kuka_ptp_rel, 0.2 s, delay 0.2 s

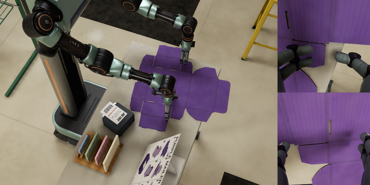R joints 37 -13 39 -4 -73 -92, 588 -76 34, 4 12 -99, -19 97 11, 126, tips 0 -73 146, 12 74 147, -12 74 147. L joints 27 4 54 15 -80 -84, 558 233 18, 3 -19 -98, -18 97 -19, 35, tips 0 27 131, 12 -25 131, -12 -25 131. Torso joints 871. Base. Camera 875 -993 1767, -23 46 -86, 92 40 -3

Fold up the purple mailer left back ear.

R: PTP_REL {A1 -1.40, A2 0.29, A3 1.13, A4 -2.04, A5 -2.17, A6 0.20}
L: PTP_REL {A1 -0.14, A2 0.04, A3 0.24, A4 0.05, A5 -0.07, A6 -0.01}
L: GRIP(33.2)
L: SET_thumb({thumb_x 0.0, thumb_y -0.3, thumb_z -0.9})
